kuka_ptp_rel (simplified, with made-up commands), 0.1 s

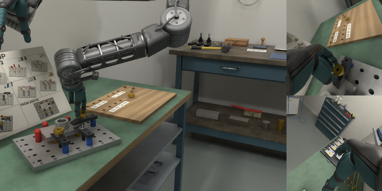R joints 47 7 -38 89 12 -93 37, 635 -49 371, 0 0 -100, 100 0 0, 96, tips 15 -12 123, 21 106 124, 4 106 125, -13 107 122. L joints 45 10 -82 73 84 -83 -104, 337 -37 82, 0 -1 -100, 95 32 0, 14, tips 9 -31 123, 25 -65 126, 6 -56 123, -10 -43 55. Torso joints 552. Base. Camera 1220 391 471, -92 -21 -32, -22 97 1

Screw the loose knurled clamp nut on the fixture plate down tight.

L: GRIP(0.0)
L: SET_thumb({thumb_x 2.3, thumb_y -0.7, thumb_z -0.6})
L: SET_index({index_x 0.1, index_y 1.1, index_z -0.7})
